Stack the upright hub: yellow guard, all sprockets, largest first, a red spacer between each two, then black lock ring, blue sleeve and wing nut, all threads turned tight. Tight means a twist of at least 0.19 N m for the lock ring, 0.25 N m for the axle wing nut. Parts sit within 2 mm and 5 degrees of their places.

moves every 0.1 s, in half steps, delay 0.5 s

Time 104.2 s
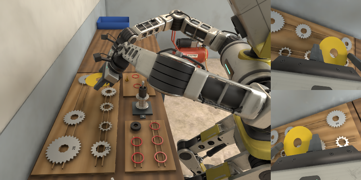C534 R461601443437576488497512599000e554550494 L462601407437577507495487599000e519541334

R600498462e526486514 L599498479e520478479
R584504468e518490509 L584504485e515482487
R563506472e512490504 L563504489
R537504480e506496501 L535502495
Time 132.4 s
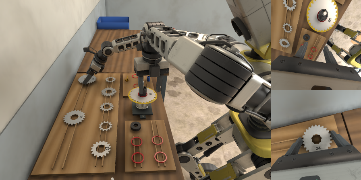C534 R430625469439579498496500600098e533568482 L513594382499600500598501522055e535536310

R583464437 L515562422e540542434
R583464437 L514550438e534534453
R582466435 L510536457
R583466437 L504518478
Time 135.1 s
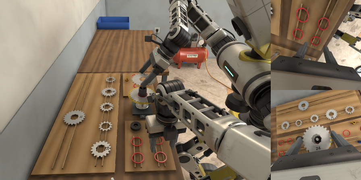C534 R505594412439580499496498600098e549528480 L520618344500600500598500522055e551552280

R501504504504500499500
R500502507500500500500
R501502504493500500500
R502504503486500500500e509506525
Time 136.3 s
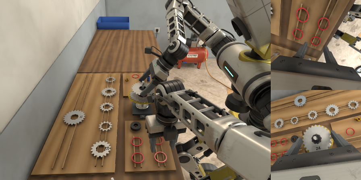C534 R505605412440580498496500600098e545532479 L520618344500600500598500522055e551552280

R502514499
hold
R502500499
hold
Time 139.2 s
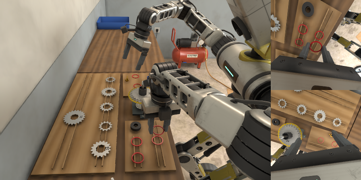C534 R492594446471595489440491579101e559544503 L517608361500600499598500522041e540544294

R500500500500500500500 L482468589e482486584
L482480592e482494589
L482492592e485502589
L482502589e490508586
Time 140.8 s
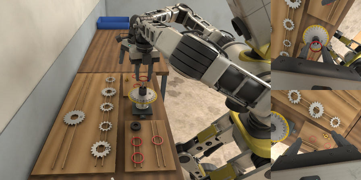C534 R489602453479597490430492571101e557547504 L507596412502600500598498522041e529539344

L503504501
L508502502
L506502501500500507500
L503504501497502514500
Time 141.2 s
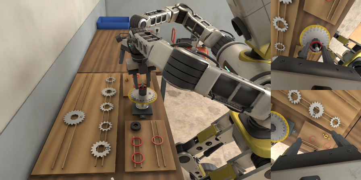C534 R489602453479597490430492571101e557547504 L506605412512599502597488522041e526546343

L502506499497502517500e508478502
L502506499496500515500
L499506498497500509500
L499510498
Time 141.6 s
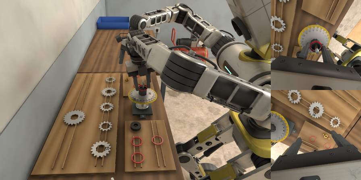C534 R489602453479597490430492571101e557547504 L507606412509600502597490521041e525546343

L499516498
L500520500
L500522500
L500520500
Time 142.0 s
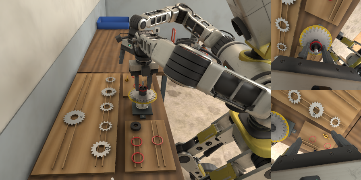C534 R489602453479597490430492571101e557547504 L507607412500600500598500521041e527543343

L500512500
hold
hold
L500500500500500500514
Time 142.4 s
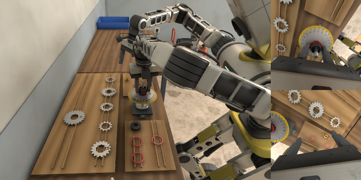C534 R489602453479597490430492571101e557547504 L507611412500600500598500521041e526545344

hold
hold
hold
R499500498
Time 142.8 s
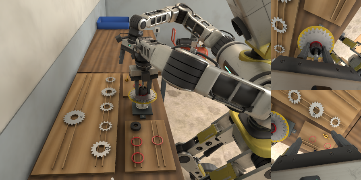C534 R489602453479597490430492571101e557547504 L507612412500600500598500521041e526546344

R488498486498506504500
R476498471496512508500 L500496500
R460500452493518512500 L500478500
R450500440490522514500e466488463 L499456498
R444498434488526518500e463484455 L499428496
R440496432489526519500 L499414488
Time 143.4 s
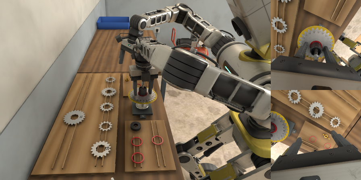C534 R489602452478597490430492571101e556547503 L507612412500600500598500521055e526546344

R440498429488526518500 L496434455507500503500e512468446
R440500429488528518500 L490466420514498503500e510480400
R440506429489528519500 L488490402516498502500e511500380
R441510434489526519500 L488504400517500503500e517514378
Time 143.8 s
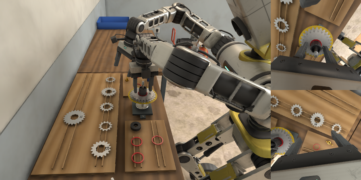C534 R479602441468594488443490581101e549545495 L507605412500600500598500521055e527542343

R440520432490522517500 L488522402514500503500e521526385
R439528427490520514500 L490538406511500502500e525536397
R439538427492518513500 L490556413510500501500e526542410
R440542429493518514500 L491566422508500502500
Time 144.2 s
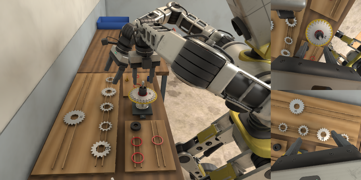C534 R466602425453587489462491592101e540543482 L505593399498600507598500522055e530538324

R443544432494518513500 L491570426507500503500
R446542437493516512500 L493570432506500501500
R457532450494514509500 L493556447504500499500
R471522467496510508500 L497540463503500501500
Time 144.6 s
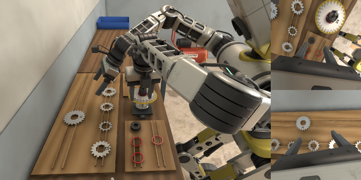C534 R453607410441581492480495598101e531548465 L503599378496598517598500522055e536545301

R486510486 L499520481
R493504497
R498500501
hold
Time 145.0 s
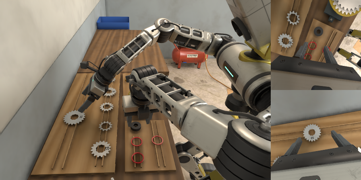C534 R441616395434575496492499600101e526559446 L501615362495597523598500522055e541555288

hold
hold
hold
hold
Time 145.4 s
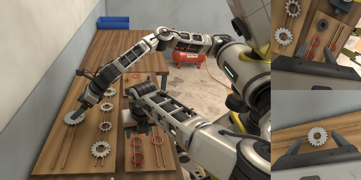C534 R438618392432573497496500600101e526561442 L501618359495597524598500522055e543557286

R484518501
R471538500
R476548500
R483542499501502502500
R492526498
R497510499500500500500
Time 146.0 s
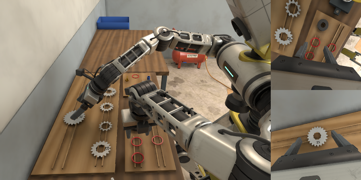C534 R437618392432573497495500600101e526563441 L501618359495597524598500522055e543557286

hold
hold
R500500500500500500476
hold
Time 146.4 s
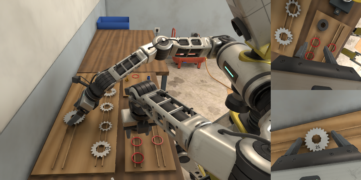C534 R432628392432573498496500600101e526571436 L501618359495597523598500522055e543557286

hold
hold
R502496499
R503478501e498478501
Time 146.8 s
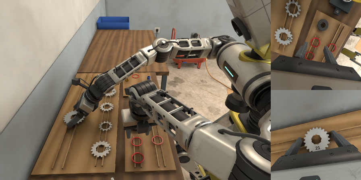C534 R432628392432573497496500600098e526572436 L501618359495597524598500522055e543557286

R506456501
R522434507
R542426513
R564432517
R582446522e521420570
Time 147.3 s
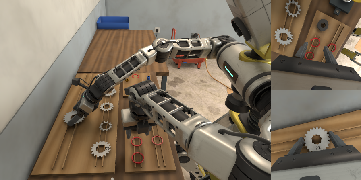C534 R432628392432573497496500600086e526570436 L501618359495597524598500522055e543557286

R589454525e526424564
R592456525e532434558
R592458525e534444554
R592458525e536448550
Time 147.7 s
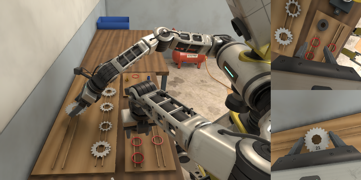C534 R439613394431573497496500600086e527555447 L501618359495597524598500522055e543557286

R590456524e540452548
R590458524e540458545
R594466526e542464544
R595476527e542468541
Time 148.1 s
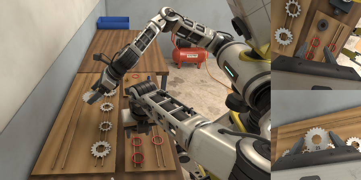C534 R459603399431573497496500600086e534540461 L501618359495597524598500522055e543557286

R597490526e539476537
R592502525e533482531
R574506520e524488522
R555506514e516492513
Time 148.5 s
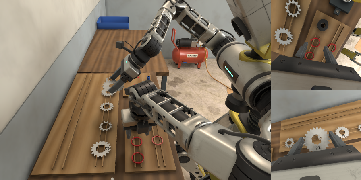C534 R479593405431573497496500600086e543530472 L501618359495597524598500522055e543557286

R529504507
hold
hold
R500500500
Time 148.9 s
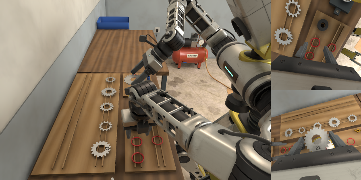C534 R501592411431573497496500600086e550526479 L501618359495597524598500522055e543557286

hold
hold
hold
hold
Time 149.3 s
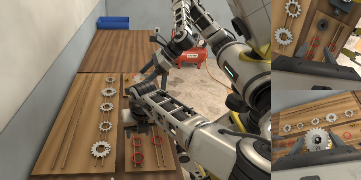C534 R505592412432573497496500600086e551525480 L501618359495597524598500522055e543557286

hold
R498522501506500501500
R499542503510500501500
R499546498514500500500
R501540497516500502500
R501526497513500501500
R500514500509500499500
R499504503
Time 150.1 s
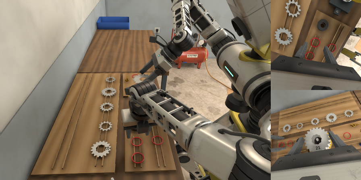C534 R505597412432573500496496600086e549527477 L501618359495597524598500522055e543557286

R500502507500500500500
R500502507493500500500e506500516
R502504503484500498500e507506524
R502506503483502499500
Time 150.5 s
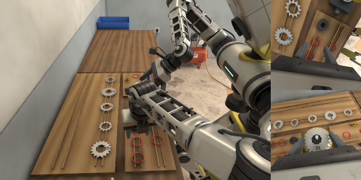C534 R505603412431572507496487599086e544528470 L501618359495597523598500522055e543557286

R502508503484502498500
R503508501491500497500
R503510501
R503514501
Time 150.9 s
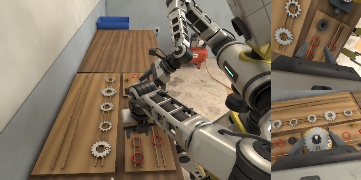C534 R504604412431573503496492600086e545528473 L501618359495597524598500522055e542557286

R503518501
R503522501
R503522501500500500500
hold
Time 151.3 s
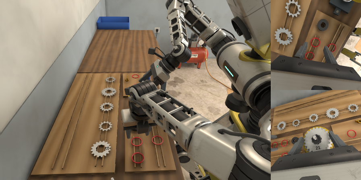C534 R504606412432573497496500600086e545531477 L501618359495597524598500522055e542557286

R503504501 L500500500
hold
hold
R503502501500500500515 L497522507
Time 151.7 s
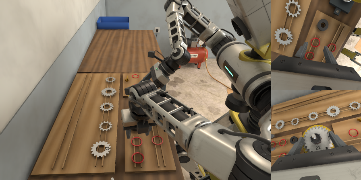C534 R504609412432573497496500600086e543533476 L501618359495597524598500522055e542557286

L496542512
L498550511e488510511
R499496498 L498544508
R499478498 L498526504
R498456501e524472508 L500510500500500500476
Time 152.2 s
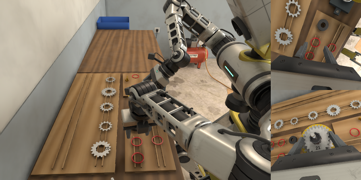C534 R504610412431573497496500600086e542534476 L500619359495597524598500522055e542557286

R497430502e539462515
R495416503501498497500
R487436509504490492500
R477466513508480487500
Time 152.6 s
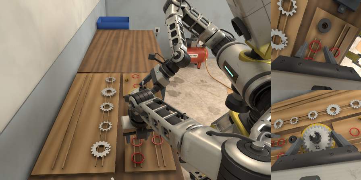C534 R505610412432573497496500600101e543533476 L500629361495597523598500522055e539560288

R472488516510476483500
R469500518512474482500 L500496500
R468504521514472481500 L500476500
R468504521512472482500 L501452504
